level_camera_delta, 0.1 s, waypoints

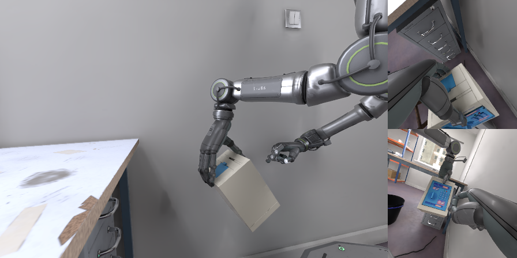R 341 234 751, -50 79 -36, -82 -57 -10, 0, tips 39 93 113, 34 131 145, 6 48 76, -12 45 70, -26 45 65. L 97 174 611, 44 88 17, 85 -47 22, 114, tips 16 11 146, 26 -129 144, 5 -127 149, -14 -128 143, -33 -124 122. Camera 799, 0 7 100, 100 5 0

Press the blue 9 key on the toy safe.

R508488500500500500500t499501500i500500500m500500500r500500500l500499500 L461450465498501523492t500475504i501511503m500519501r500506501l499499499
